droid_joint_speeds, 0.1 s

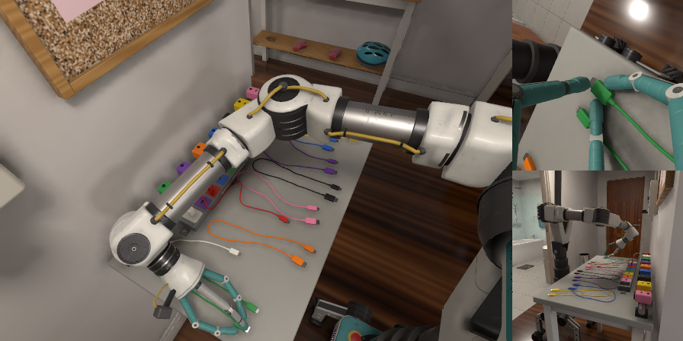R joints 92 3 -101 78 135 -89 74, 386 132 15, -73 5 -68, 68 -5 -73, 20, tips 0 -16 200, 14 7 200, -15 7 200. Torso joints 277. Base. Camera 277 201 681, 32 -53 -79, -88 -47 -4

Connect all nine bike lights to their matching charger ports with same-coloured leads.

[0.00, 0.00, 0.00, 0.00, 0.00, 0.00, 0.00, 0.94, 0.000, 0.022, 0.000, -0.028, -0.021, -0.003, 0.024, -0.007, 0.004, 0.000, 0.000, 0.000, 0.00]
